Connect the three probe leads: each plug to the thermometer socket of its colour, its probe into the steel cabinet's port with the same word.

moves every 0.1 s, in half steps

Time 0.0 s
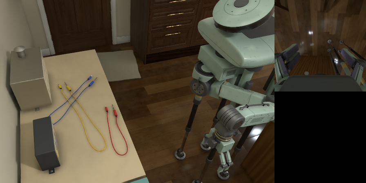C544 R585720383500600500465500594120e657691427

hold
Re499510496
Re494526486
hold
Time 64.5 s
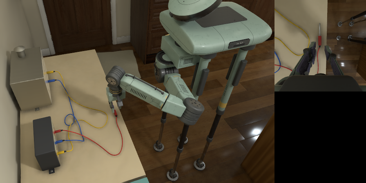C544 R480733462497599516595498532028e564696424

hold
hold
R499500502
hold
hold
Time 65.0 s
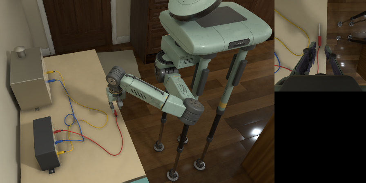C544 R480733463497599516595498532028e564696424

hold
R500510500
R499520502499500502500
R499534502
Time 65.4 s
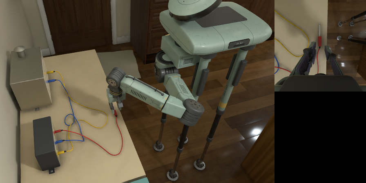C544 R480736463496599516595498532028e564698424

R499546502499500502500e509520498
R498546501
R498540501499498502500
R500530500
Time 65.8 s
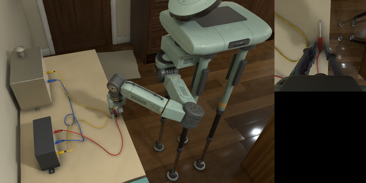C544 R479745463495599516595499532028e565702423

R502520501499500502472
hold
hold
hold
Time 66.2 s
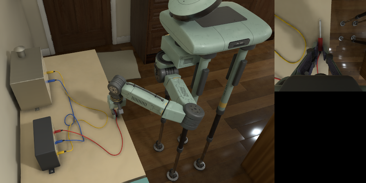C544 R480747463494599515595500532013e566704423

R500502500
hold
hold
hold
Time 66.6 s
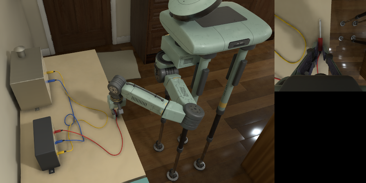C544 R479747463494599515595500532013e566704423

hold
hold
R499484502500498500500
R497462503500494500500e491472504
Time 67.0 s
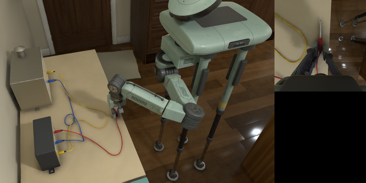C544 R479745463494599515594500533013e566704423

R487430509500482500500e484446506
R474408518500466500500e473428509
R450416538500454500500e449418511
R428440557500446500500e427416515
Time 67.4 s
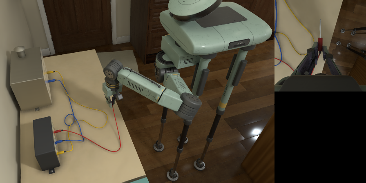C544 R472728469491599513582500557013e560689425

R411468571500440500500e404430516
R404490575501436502500e381476510
R402502576501434502500e367506508
R402506576501432502500e365502522
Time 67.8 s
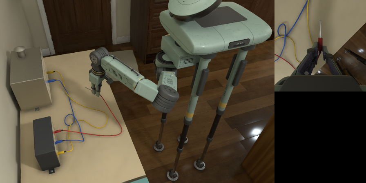C544 R451725485486599507546500589013e535681428

R402506576499432502500e367500535
R404504575499434502500e375498546
R404506575499436502500e376504556
R403510572499438502500e386500565
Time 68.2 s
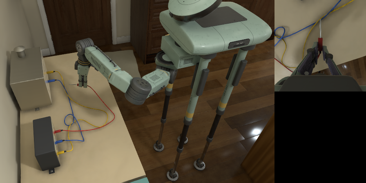C544 R430726501485599499499500600013e507680438

R408530559499446502500e407498563
R418546541499454504500
R432546514501466504500
R444536492501480502500
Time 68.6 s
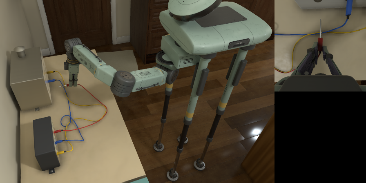C544 R413734508485599495469500595013e490681450

R459522484
R472512488500498500500
R484504491
R489502495
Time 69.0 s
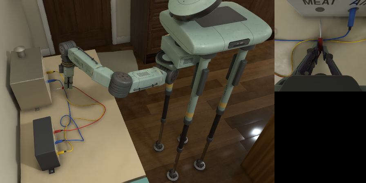C544 R408736506485599495467500594013e487684452

hold
R496502499
hold
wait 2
R499500498
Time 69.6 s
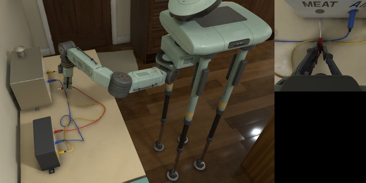C544 R407736506485599495467500594013e486684452

R495498496500498500500e501490504
R491498495e498492506
R491498495
R491498495
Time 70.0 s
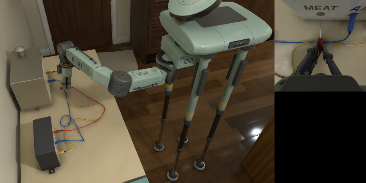C544 R406736505485599494466500594013e486684453

R491500495
R490500497
R488500497
R490500497
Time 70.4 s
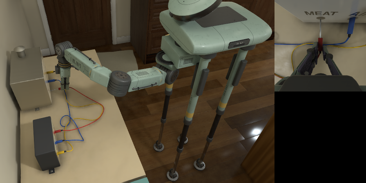C544 R403736504485599494466500594013e485684453

R490500497
R490500497
R491500495
R493500496
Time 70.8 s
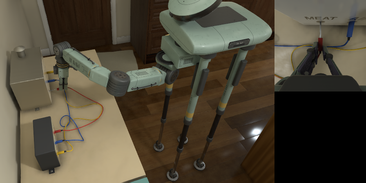C544 R401736503485599494466500594013e484685454

hold
hold
R500500500
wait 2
R491500495
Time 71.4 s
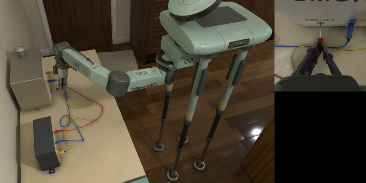C544 R401736503485599494466500594013e484685454

R483500493
R477500492
R476500491498498501500
R472500490497498503500
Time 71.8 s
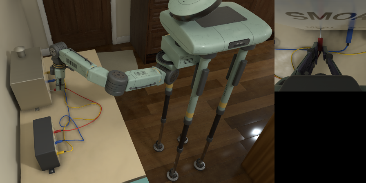C544 R397736502485599494466500594013e481686457

R472500490498500506500
R466500486e493500509
R465500486498500508500e495496509
R466500488497498510500
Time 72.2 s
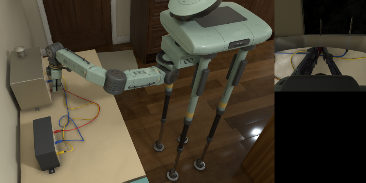C544 R392736500484599494466500594013e480686459

R472498490
R476498489498500508500
hold
hold
hold
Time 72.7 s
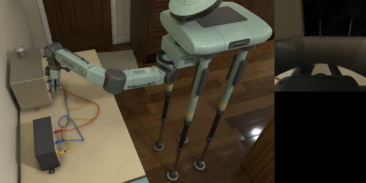C544 R391736500484599494467501594013e479686460

hold
R491500495498498506500
R502500501499500502500
R506500502498500499500
hold
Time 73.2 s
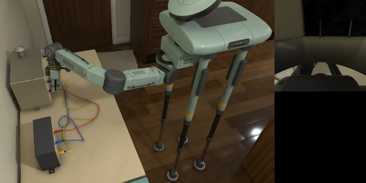C544 R391736500484598493467501594013e479686459

hold
hold
hold
R504500501501500498515
hold
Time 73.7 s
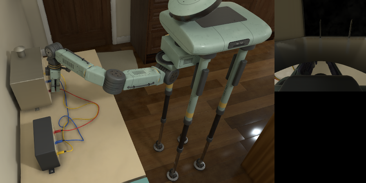C544 R392736500484599493467501594014e479686459

R500500500
R499498502
R509486505
R523470508500500500540
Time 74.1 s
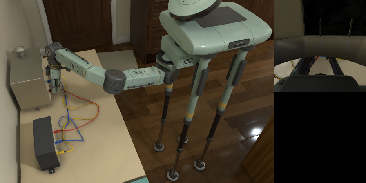C544 R393735500485599493467501594028e479686459

R544450514500500500540e525468486
R562436522500500500540e533454485
R577430528500500500540e538456482
R583434530500500500540e531480478
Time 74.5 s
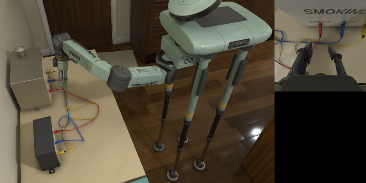C544 R405722505484598493467501594055e486678456

R576444526501500498540e522492481
R564454522501500498540e520486487
R547468517501500498540
R529480508501500498538
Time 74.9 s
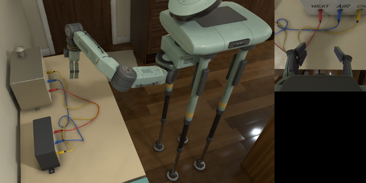C544 R419712510484598493467501594091e491675452

R513492504
hold
hold
hold
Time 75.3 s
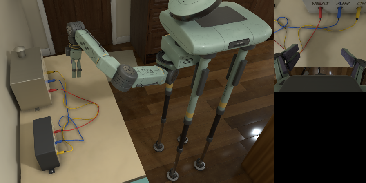C544 R420711510484599493467501594120e491674452

hold
hold
hold
hold
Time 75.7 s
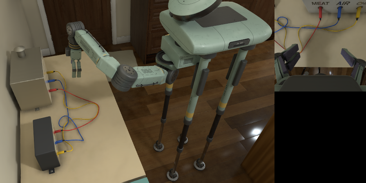C544 R420711510485599493467501594120e491674452

hold
hold
hold
hold
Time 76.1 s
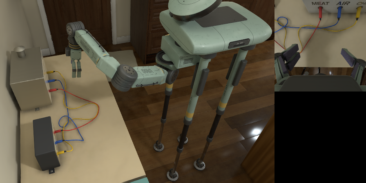C544 R420711510485599493467501594120e491674452

done
